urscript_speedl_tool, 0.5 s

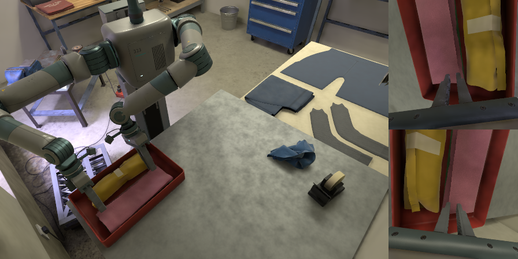R -387 839 410, 31 90 -31, 65 -44 -63, 17. L -220 840 580, 31 90 -30, -65 43 63, 17. Base. Camera 887, -4 73 68, 100 5 0

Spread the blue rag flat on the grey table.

speedl(in_tool([-0.001, 0.011, -0.044, 0.21, 0.00, 0.00]), a=5) # right
rq_move(215) # right
speedl(in_tool([-0.001, -0.012, -0.045, -0.21, 0.00, 0.00]), a=5) # left
rq_move(215) # left
set_base([0.000, 0.000, 0.000])
